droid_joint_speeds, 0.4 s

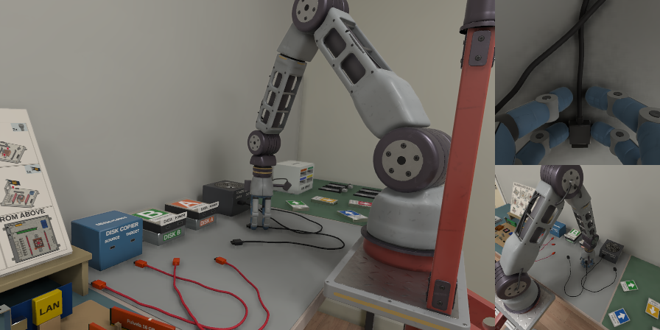R joints 19 35 125 -1 21 -141, 705 -144 15, -1 -1 -100, -55 84 0, 11, tips 18 -11 147, 18 15 146, -18 20 147, -18 -16 147. Torso joints 399. Base. Camera 235 745 346, 50 -85 -15, -85 -52 6

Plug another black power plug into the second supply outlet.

[0.00, 0.00, 0.00, 0.00, 0.00, 0.00, 1.00, 0.000, 0.012, 0.000, 0.000, -0.014, 0.000, 0.000, 0.007, 0.001, 0.000, -0.008, 0.000, 0.000, 0.000, 0.000, 0.000]
